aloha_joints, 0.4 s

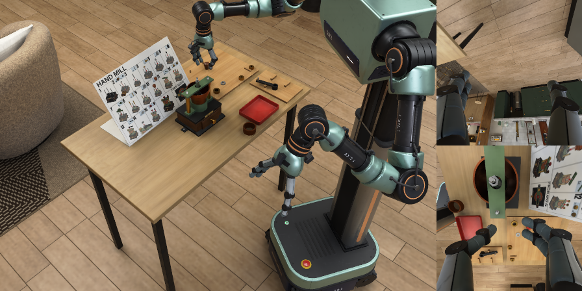R joints 4 47 91 46 -95 56, 434 -491 247, 0 -1 -100, 57 -82 1, 42, tips 0 -30 145, 12 29 147, -12 29 147. L joints 7 36 132 31 -108 -58, 468 332 411, 44 8 -89, -18 98 0, 126, tips 0 75 145, 12 -74 147, -12 -74 147. Torso joints 920. Base. Camera 790 1009 1382, -18 -66 -73, -96 28 -2
[0.126, 0.626, 2.311, 0.534, -1.881, -1.013, 1.00, 0.000, 0.075, 0.145, 0.012, -0.074, 0.147, -0.012, -0.074, 0.147, 0.076, 0.817, 1.595, 0.809, -1.661, 0.986, 0.33, 0.000, -0.030, 0.145, 0.012, 0.029, 0.147, -0.012, 0.029, 0.147, 0.920, 0.000, 0.000, 0.000]

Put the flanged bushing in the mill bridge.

[0.126, 0.636, 2.300, 0.543, -1.868, -1.011, 1.00, 0.000, 0.075, 0.145, 0.012, -0.074, 0.147, -0.012, -0.074, 0.147, 0.085, 0.806, 1.595, 0.796, -1.671, 0.985, 0.33, 0.000, -0.030, 0.145, 0.012, 0.029, 0.147, -0.012, 0.030, 0.147, 0.920, -0.043, -0.063, 0.087]
